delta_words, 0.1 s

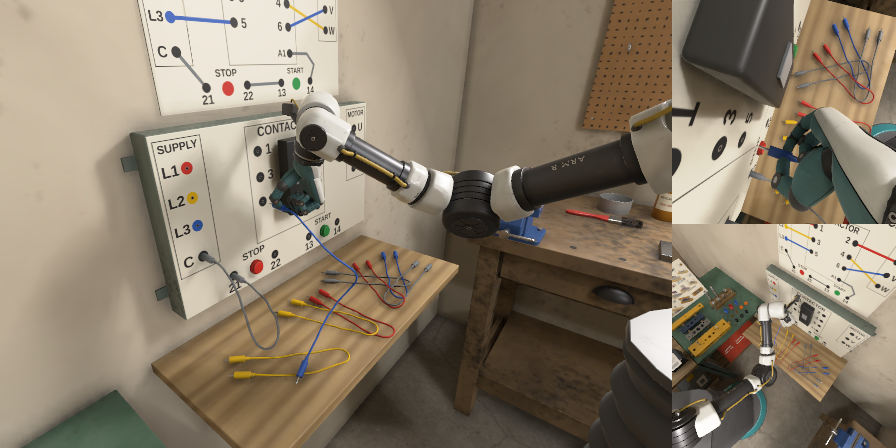R -126 281 701, -70 69 -17, 49 64 59, 0, tips 19 38 105, 18 60 106, 6 45 63, -10 42 56, -22 41 51. Base. Camera 549, -1 41 91, 100 2 0

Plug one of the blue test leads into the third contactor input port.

R left 13 away 11 tipaway 0t501512492i502488493m500500500r500500500l500500500 B500500500
